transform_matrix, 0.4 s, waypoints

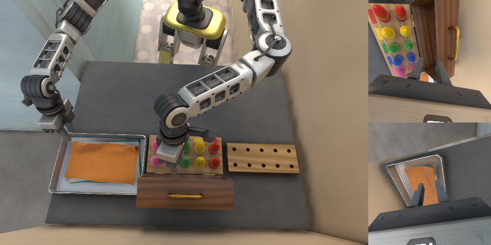R 660 -216 889, 31 10 -95, -89 -31 -32, 28. L 637 184 989, 32 17 -93, 95 -1 33, 32. Base. Camera 730 227 1561, -35 -11 -93, -35 94 2
right matrix: 0.330 -0.892 0.308 0.660 -0.944 -0.314 0.103 -0.216 0.005 -0.324 -0.946 0.889; gripper: 0.028
left matrix: -0.045 0.946 0.322 0.637 0.985 -0.013 0.173 0.184 0.168 0.325 -0.931 0.989; gripper: 0.032
base: 0.000 0.000 0.000

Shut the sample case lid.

right matrix: 0.330 -0.892 0.308 0.660 -0.944 -0.314 0.102 -0.216 0.006 -0.324 -0.946 0.889
left matrix: -0.259 0.868 0.425 0.665 0.965 0.209 0.161 0.220 0.051 0.451 -0.891 1.012; gripper: 0.026
base: 0.000 0.000 -0.001
